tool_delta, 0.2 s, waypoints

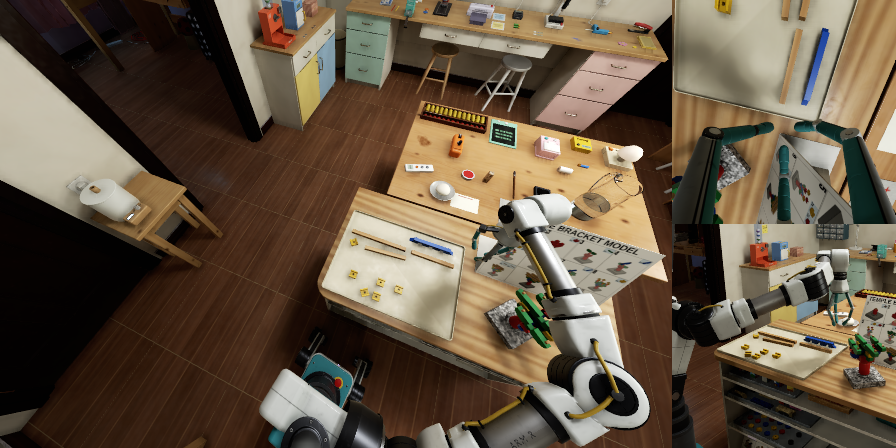R 517 770 297, 0 100 -1, 63 1 78, 35, tips 0 -24 199, 21 12 200, -21 12 199. Base. Camera 932, -1 88 48, 100 1 0

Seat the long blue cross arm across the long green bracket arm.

R566506535499501485501t500500500i500500500m500500500 B500499500
